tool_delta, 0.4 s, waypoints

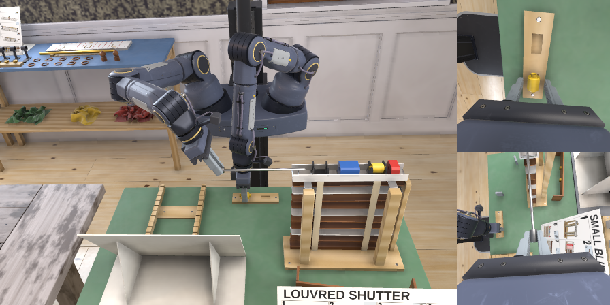R -76 691 873, 47 88 -3, -6 0 -100, 15. L -8 994 1097, 0 100 0, -8 0 -100, 44. Base. Camera 1019, -4 59 81, 100 7 0

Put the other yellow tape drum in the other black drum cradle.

R500500500500500500486 L500500500500500500460 B500500500
